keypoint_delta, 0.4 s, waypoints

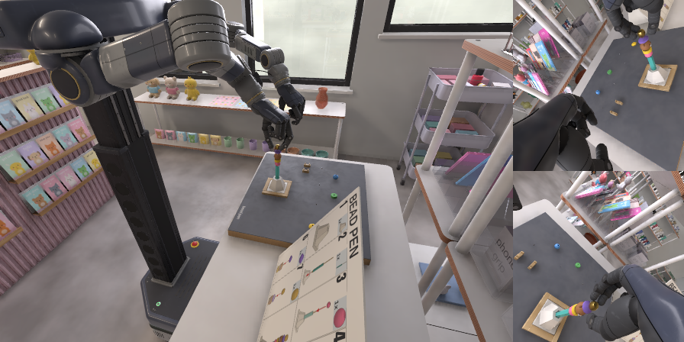R 46 384 679, -1 98 -21, 94 -6 -33, 19, tips 15 30 124, 24 64 125, 6 64 125, -10 40 64, -21 38 58. L 105 410 884, 0 100 0, -62 0 79, 18, tips 17 -24 106, 17 -70 108, 6 -43 74, -10 -40 66, -22 -39 60. Base. Camera 577, -2 58 82, 100 4 0

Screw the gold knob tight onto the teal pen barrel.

R492498490514500485519505549t500500500i500500500m500500500r500501502l500500501 L500500499497500505503500498t500500500i500500500m500500499r500500499l500500500 B500500500
